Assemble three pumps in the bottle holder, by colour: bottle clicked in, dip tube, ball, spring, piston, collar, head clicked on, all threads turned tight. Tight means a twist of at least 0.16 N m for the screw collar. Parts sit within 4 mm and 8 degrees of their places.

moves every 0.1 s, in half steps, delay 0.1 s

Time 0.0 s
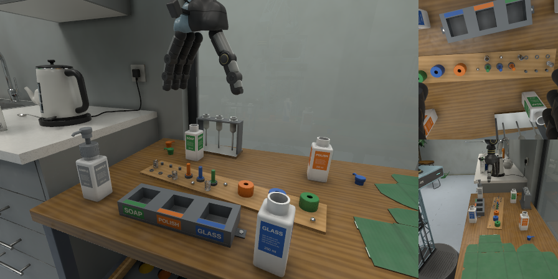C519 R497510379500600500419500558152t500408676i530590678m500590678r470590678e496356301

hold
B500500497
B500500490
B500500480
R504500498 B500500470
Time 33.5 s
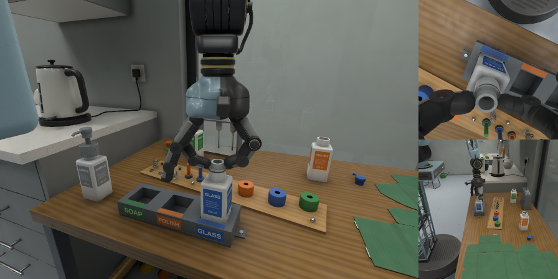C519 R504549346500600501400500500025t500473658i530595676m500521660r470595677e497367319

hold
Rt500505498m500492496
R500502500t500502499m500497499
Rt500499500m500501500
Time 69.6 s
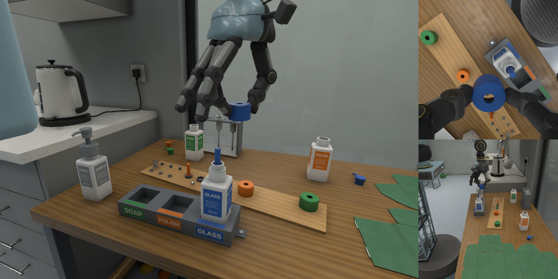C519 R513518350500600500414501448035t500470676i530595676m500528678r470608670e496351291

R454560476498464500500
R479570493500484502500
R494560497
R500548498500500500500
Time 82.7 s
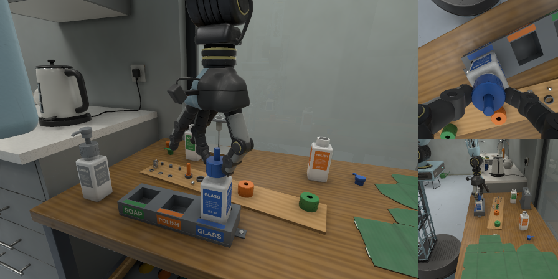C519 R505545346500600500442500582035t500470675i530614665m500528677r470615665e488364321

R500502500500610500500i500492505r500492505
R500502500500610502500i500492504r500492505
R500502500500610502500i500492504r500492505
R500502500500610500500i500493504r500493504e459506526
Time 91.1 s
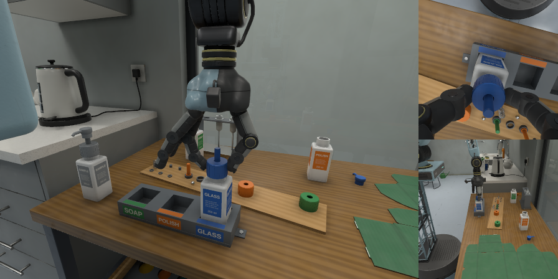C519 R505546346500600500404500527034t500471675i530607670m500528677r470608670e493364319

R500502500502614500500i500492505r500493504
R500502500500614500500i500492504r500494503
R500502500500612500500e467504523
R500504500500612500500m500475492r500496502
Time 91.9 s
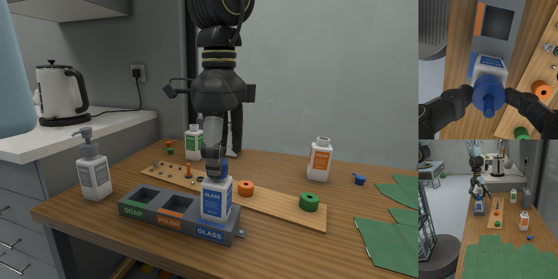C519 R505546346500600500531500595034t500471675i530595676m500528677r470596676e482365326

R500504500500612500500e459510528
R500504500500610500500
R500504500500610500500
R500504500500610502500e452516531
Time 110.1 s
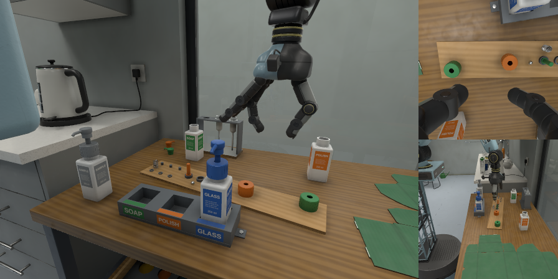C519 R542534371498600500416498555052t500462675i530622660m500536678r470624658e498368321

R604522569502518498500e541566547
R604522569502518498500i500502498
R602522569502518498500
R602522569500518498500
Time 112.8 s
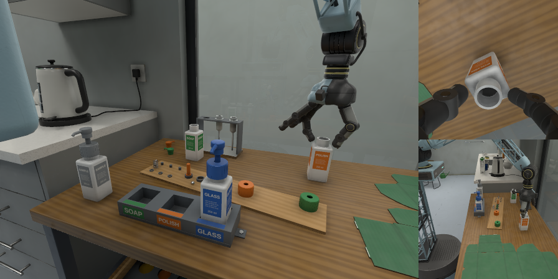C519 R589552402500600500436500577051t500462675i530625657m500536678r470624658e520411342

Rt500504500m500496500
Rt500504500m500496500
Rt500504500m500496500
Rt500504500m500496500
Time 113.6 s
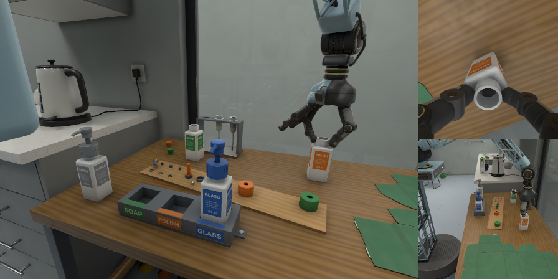C519 R589552403500600500436500577033t500471676i530625657m500527678r470624658e520411342

R483446492t500509497i500495504m500485495r500498502
R455428482498500498500t500516494i500493506m500475490r500494505
R425426470t500518493i500493506m500473489r500490508
R409426466496500499500t500518494i500492506m500472489
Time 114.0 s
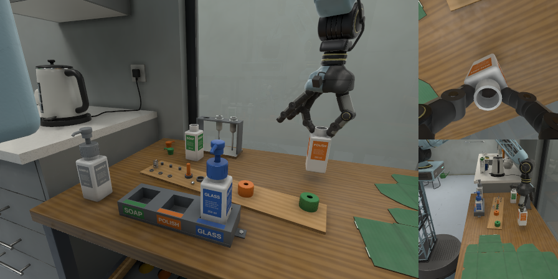C519 R583542400501600499436501577030t500472675i530620661m500525677r470620661e516403340

R408424462i500492506r500492506
R408426462496500501500i500492506r500492505
R408428462496500501500i500492505r500492505e424418472
R404436461494500499500i500492505r500492505e420426473
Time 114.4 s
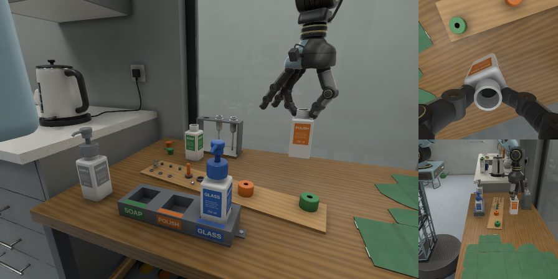C519 R561525391502600498436503577029t500472675i530609669m500525677r470608670e498378333

R398446459i500493504r500492504e423432468
R391464456494500501500i500492504
R389478454494500501500r500495502
R387492453i500495503r500495502
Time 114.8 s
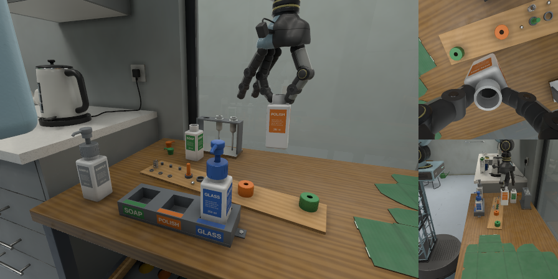C519 R543517384503600496436505576029t500472675i530601674m500525677r470600674e486368327

R385498453496500499500i500495502r500495502
R387500453496500499500
R387500455494500501500
R387500455494500501500
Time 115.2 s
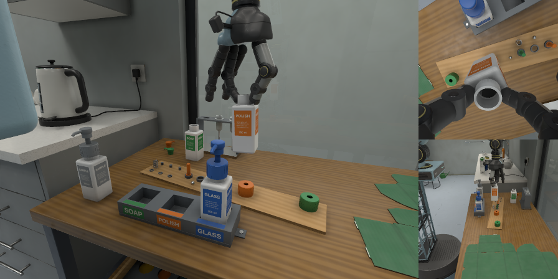C519 R519516374504600493436508576029t500472675i530595676m500525677r470595676e472359321

R387500453
R385498453496500499500
R387504455e440480476
R400528459496498501500e449494499
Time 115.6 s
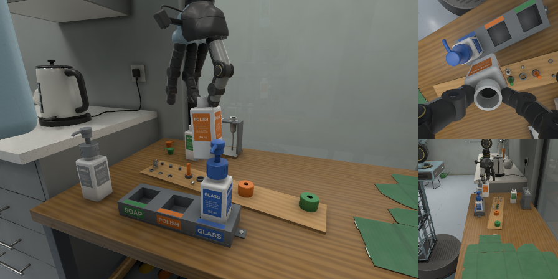C519 R495516364505599491436511576029t500472675i530595676m500525677r470595676e460353314

R417554467496500501500
R451582480
R479594493
R498584498
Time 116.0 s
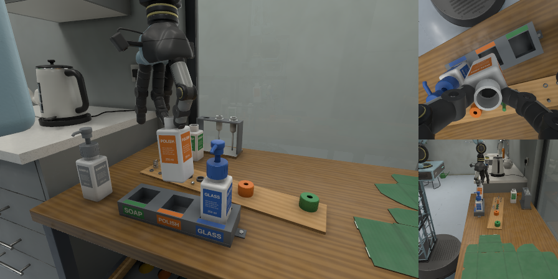C519 R481531358506599489436512576029t500472675i530595676m500525677r470595676e453358323

R502560500
R500528498
R500508498
hold
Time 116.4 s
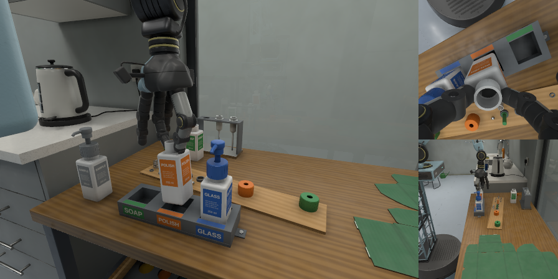C519 R481540358505599489436512576029t500472675i530595676m500525677r470595676e455363330

hold
hold
R500500500
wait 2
R502508498498498502500
R503514495498496502500
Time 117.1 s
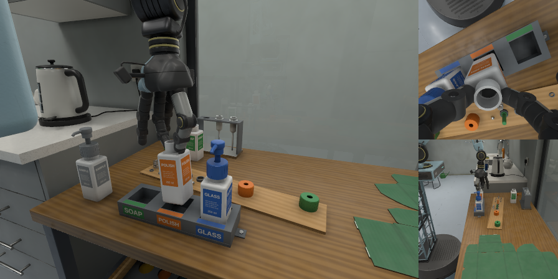C519 R481540358505599489436512576029t500472675i530595676m500525677r470595676e455363330

R504514497
R500508502
R497504506
R497502508
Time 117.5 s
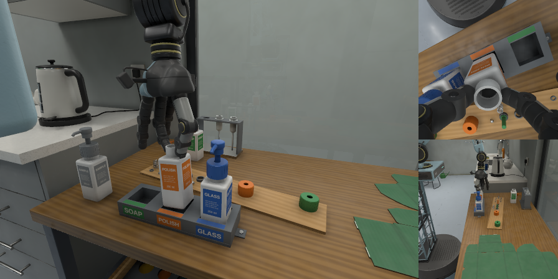C519 R481542358504599488434512575029t500472675i530595676m500525677r470595676e457364332

R497502506
R498502502
R502506498502500502500
R505510493506500503500
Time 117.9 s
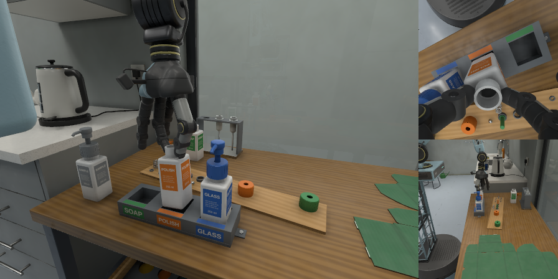C519 R480543359504599488434512575029t500472675i530595676m500525677r470595676e456365333

R508512487511500507500
R507512481513500506500
R509512481513500506500
R508510483513500506500
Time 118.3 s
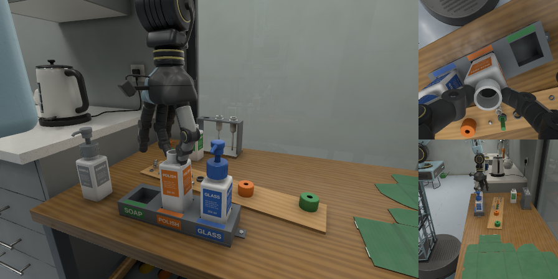C519 R482545356501600495434505575029t500472675i530595676m500525677r470595676e464365331

R507506489
hold
hold
hold
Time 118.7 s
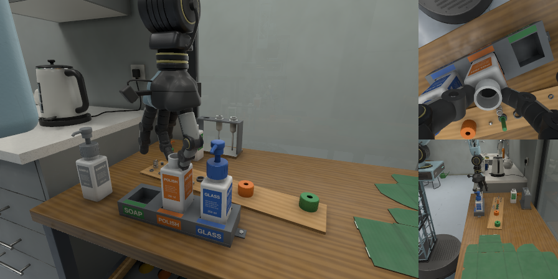C519 R483547354499600499434500575029t500472675i530595676m500525677r470595676e473365329

R502506500
R500514498502500500500
R500520498
R500518500
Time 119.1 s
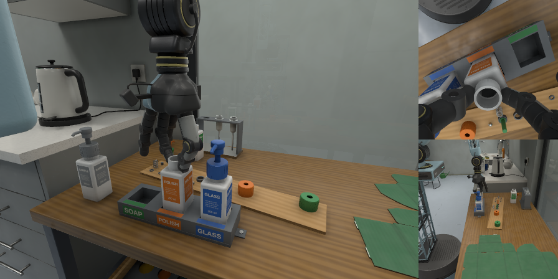C519 R483549354499600500434499575029t500472675i530595676m500525677r470595676e474366330

R500516500
R500514500
R500518500
R500524500500500500500
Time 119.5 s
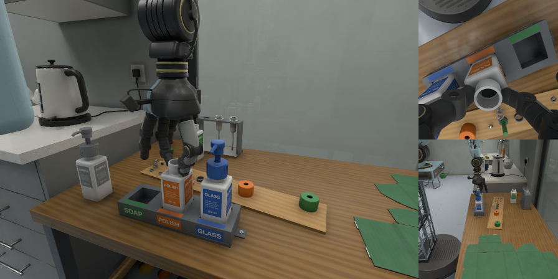C519 R483550354499600500434500575029t500472675i530595676m500525677r470595676e475368332

R498526500
R500526500
R500526500
hold
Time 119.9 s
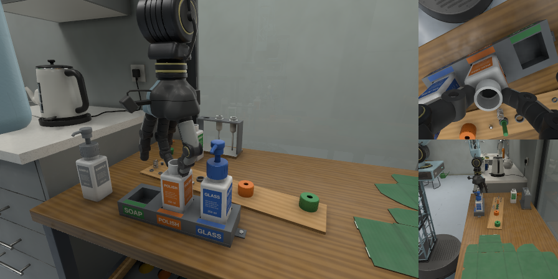C519 R483551354500600499434501575029t500473674i530595676m500525676r470595676e473368333

R500520500
R502512500
R502506500
R502502500
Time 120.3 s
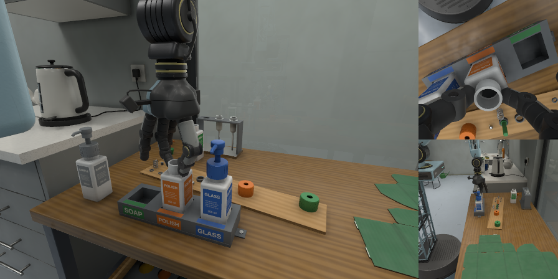C519 R483551354500600499434500575029t500472674i530595676m500525677r470595676e473368333

R502498500
R502496500
R500496500
R500496500
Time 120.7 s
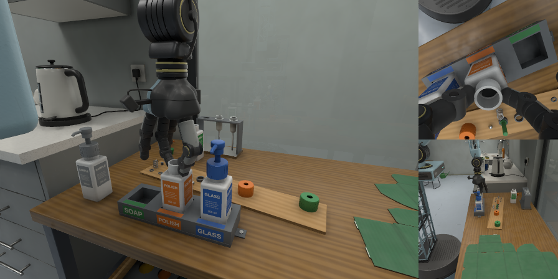C519 R483550354499600500434500575029t500472675i530595676m500525677r470595676e474368332

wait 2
Rt500509497m500486495
R502498500t500500499m500499500
Rt500499500m500501500
R500494500
R500470498t500499500m500500499
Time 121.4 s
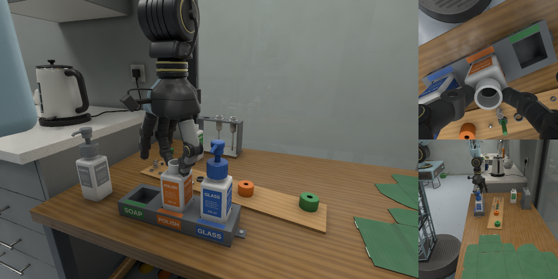C519 R483550354499600500434499575033t500471675i530595676m500527678r470595676e474367332

R500442498t500499500
R500418498t500495500i500502499m500504500r500502499
R500412498i500515492m500506500r500514493e454442426
R500424500i500517491m500505501r500520489e459452435
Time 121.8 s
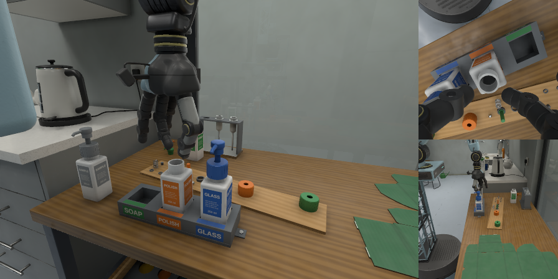C519 R483537354499600501434499575038t500468675i530596675m500529677r470596675e470359323

R498442500t500497501i500516490r500516490
R500468500i500515490r500515489
Ri500512491m500501500r500512491
Ri500509493r500508494
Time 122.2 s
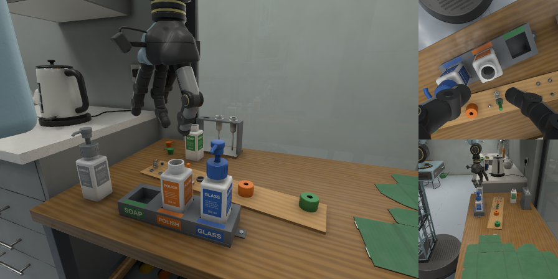C519 R483527354499600500434499575045t500465676i530619662m500533678r470618662e464351311

Rr500504497
Ri500504496
Ri500502498
hold
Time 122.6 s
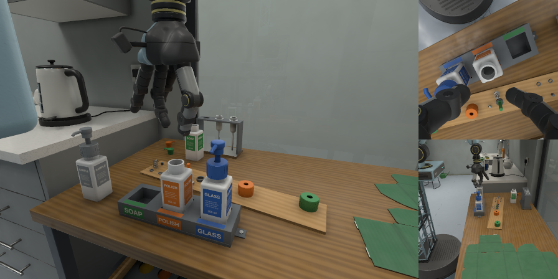C519 R483527354499600500434499575046t500464676i530623658m500533678r470625657e464352312

Rt500492503i500503497m500508503
Rt500473506m500527505
Rt500456503m500544502
Rt500453497m500546497
Rm500531495
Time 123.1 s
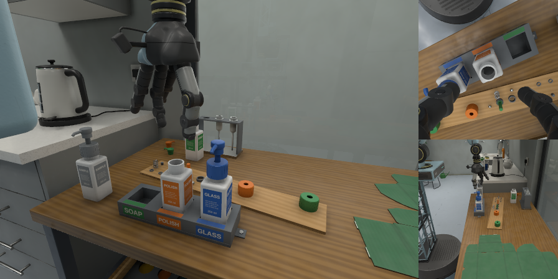C519 R483527354499600500434499575095t500441682i530622659m500559683r470625657e464352312

Rt500481494
Rt500491497
Rt500496498
R503500504500498500500t500500499i500503498m500499500
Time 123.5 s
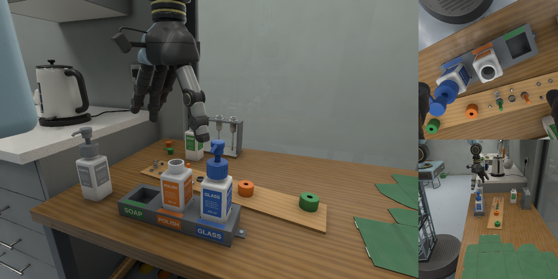C519 R483527354499600500434499575152t500409676i530622659m500590678r470625657e464352312

R511500523500492500500t500505500m500495500
R521500548500484500500t500507500m500492500
R530500571500478500500t500509500m500491500
R535500582500474500500t500510499m500490499
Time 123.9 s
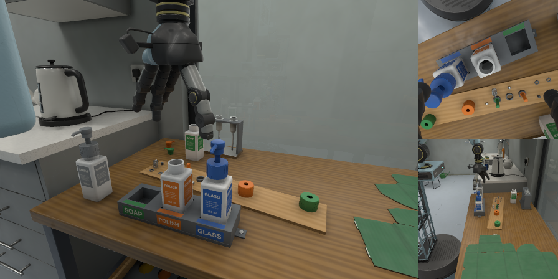C519 R485527359499600500430499571148t500413676i530624657m500584679r470625657e465353314

R538498588500470500500t500509499m500490499
R538498590502470500500t500508500m500490500
R539500592502470500500t500507500m500490500
R538500590502472500500t500507500m500489500
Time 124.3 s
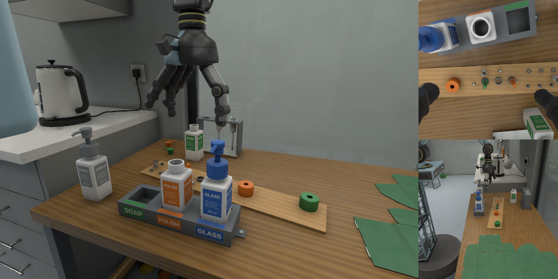C519 R493527379499600500415499553122t500425676i530625657m500570678r470625657e473360323

R538500590502470498500t500507500m500489500e523534539
R538500590502470498500t500507500m500489500e521536539
R538500590502470500500t500508500m500489500e525540537
R538500590502472500500t500509500m500489500e531542536
